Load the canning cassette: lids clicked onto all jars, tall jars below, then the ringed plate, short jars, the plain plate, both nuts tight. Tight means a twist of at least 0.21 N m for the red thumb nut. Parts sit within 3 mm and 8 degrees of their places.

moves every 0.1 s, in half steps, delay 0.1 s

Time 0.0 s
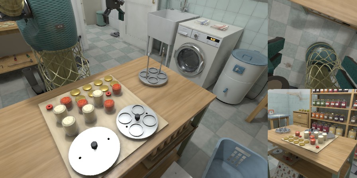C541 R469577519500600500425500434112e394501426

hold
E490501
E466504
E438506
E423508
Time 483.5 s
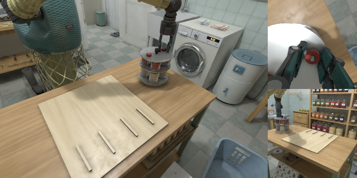C541 R548594454499600500600501504036e434508430

R500500500501400498500
R499500502498410499500e499516486
R499500502500428500500
R500498503500454500500
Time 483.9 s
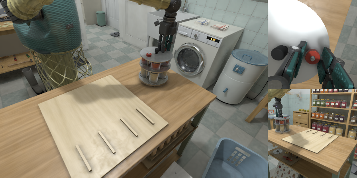C541 R548594454500600500573500568036e434513426

R500500500500480500500
hold
hold
hold
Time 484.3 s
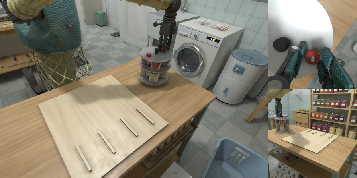C541 R548594454500600500562500578036e434514425

R497474497500496500500
R492450494500490500500
R483442489500478500500
R476452482500468500500
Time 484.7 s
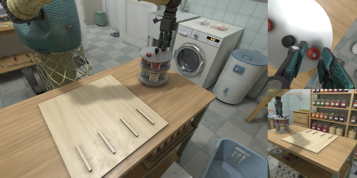C541 R546586453500600500555500583036e431510424

R472468477500462500500
R472480477500460500500
R471490478500462500500
R471496478500462500500
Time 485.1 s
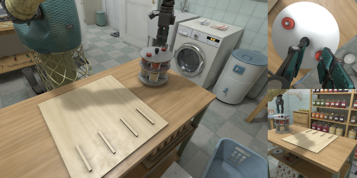C541 R540581448500600500529500596036e425508417

R472500477502462501500
R472502477502462501500
R471504478500460500500
R471504478500460500500
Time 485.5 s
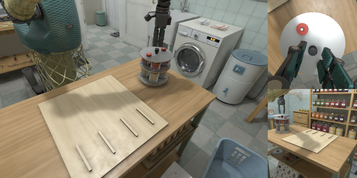C541 R534581443500600500500500600036e419508410

R471506478500462500500
R472508477500462500500
R474510478500462500500
R473514480499464502500
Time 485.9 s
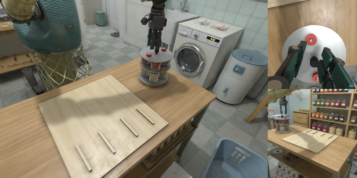C541 R528583438501600500471500596035e414510403

R477518484499472502500
R485518490502480501500
R494512495
R498504499500496500500
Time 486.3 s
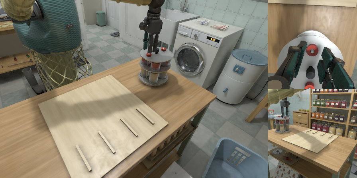C541 R525587435500600501456499590036e411513399

hold
hold
hold
hold
R500516500
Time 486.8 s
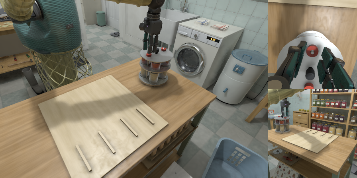C541 R525587435500600501455500589036e411513399

R500530500500502500500
R501534498
R501528498
R499518502
